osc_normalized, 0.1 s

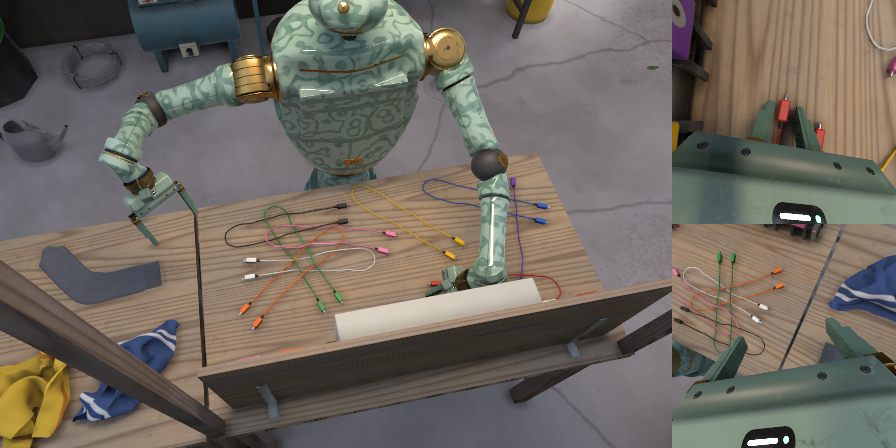R 341 -490 264, 42 30 -86, 58 -82 0, 110. L 568 135 18, -7 -57 -82, -99 13 0, 28. Base. Camera 1003 -201 1320, -49 8 -87, 19 98 -1

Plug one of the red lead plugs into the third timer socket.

[0.000, 0.000, 0.000, 0.000, 0.000, 0.000, -1.00, 0.000, 0.000, 0.000, 0.000, 0.000, 0.000, 0.49, 0.000, 0.000, 0.000]
